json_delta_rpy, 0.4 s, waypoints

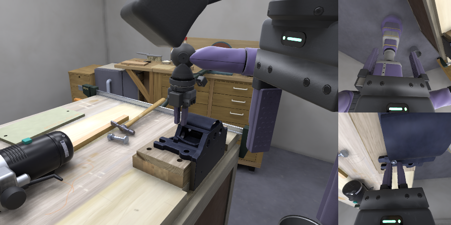R 272 -488 1040, 0 0 -100, -71 71 0, 11. L 327 -14 1221, 0 0 -100, 0 -100 0, 68. Camera 442 103 1313, -21 -90 -38, -98 21 3

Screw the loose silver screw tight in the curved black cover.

{"right": {"position": {"x": -1.9, "y": 0.5, "z": 0.1}, "rotation": {"roll": 0.1, "pitch": 0.0, "yaw": 18.7}, "grip": 0.11}, "left": {"rotation": {"roll": -0.1, "pitch": -0.1, "yaw": 0.0}}}
